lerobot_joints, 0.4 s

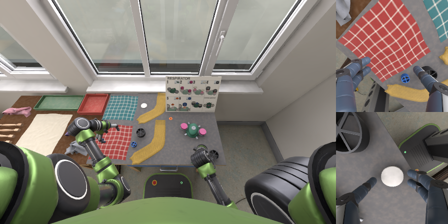R joints -22 -35 124 -34 -66 -119, 286 -195 784, 0 0 -100, -86 51 0, 66, tips 0 -42 146, 12 41 147, -12 41 146. L joints 38 -4 117 41 -103 111, 401 381 885, 0 0 -100, 71 -71 0, 93, tips 0 56 145, 12 -54 146, -12 -54 146. Torso joints 641. Base. Head 0 57. Camera 101 1 1633, 54 0 -84, 0 -100 0
{"right_j1.pos": -22.4, "right_j2.pos": -35.0, "right_j3.pos": 123.6, "right_j4.pos": -33.8, "right_j5.pos": -66.0, "right_j6.pos": -119.4, "right_grip.pos": 52, "right_thumb_x.pos": 0.0, "right_thumb_y.pos": -41.9, "right_thumb_z.pos": 145.5, "right_index_x.pos": 11.5, "right_index_y.pos": 41.1, "right_index_z.pos": 146.5, "right_middle_x.pos": -11.5, "right_middle_y.pos": 41.0, "right_middle_z.pos": 146.4, "left_j1.pos": 37.6, "left_j2.pos": -3.8, "left_j3.pos": 117.3, "left_j4.pos": 40.7, "left_j5.pos": -103.3, "left_j6.pos": 110.8, "left_grip.pos": 73, "left_thumb_x.pos": 0.0, "left_thumb_y.pos": 55.5, "left_thumb_z.pos": 145.2, "left_index_x.pos": 11.5, "left_index_y.pos": -54.1, "left_index_z.pos": 146.5, "left_middle_x.pos": -11.5, "left_middle_y.pos": -54.1, "left_middle_z.pos": 146.5, "t1.pos": 641.0, "forward.pos": 0.0, "left.pos": 0.0, "turn_left.pos": 0.0, "pan.pos": 0.1, "tilt.pos": 57.2}

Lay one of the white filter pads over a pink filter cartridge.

{"right_j1.pos": -22.5, "right_j2.pos": -34.8, "right_j3.pos": 122.7, "right_j4.pos": -34.0, "right_j5.pos": -65.5, "right_j6.pos": -118.9, "right_grip.pos": 52, "right_thumb_x.pos": 0.0, "right_thumb_y.pos": -42.2, "right_thumb_z.pos": 146.3, "right_index_x.pos": 11.5, "right_index_y.pos": 40.3, "right_index_z.pos": 146.5, "right_middle_x.pos": -11.5, "right_middle_y.pos": 40.2, "right_middle_z.pos": 146.4, "left_j1.pos": 37.6, "left_j2.pos": -3.8, "left_j3.pos": 117.3, "left_j4.pos": 40.7, "left_j5.pos": -103.3, "left_j6.pos": 110.8, "left_grip.pos": 74, "left_thumb_x.pos": 0.0, "left_thumb_y.pos": 55.8, "left_thumb_z.pos": 145.2, "left_index_x.pos": 11.5, "left_index_y.pos": -54.6, "left_index_z.pos": 146.1, "left_middle_x.pos": -11.5, "left_middle_y.pos": -54.6, "left_middle_z.pos": 146.1, "t1.pos": 641.0, "forward.pos": 0.2, "left.pos": 0.0, "turn_left.pos": 0.0, "pan.pos": 0.1, "tilt.pos": 57.2}
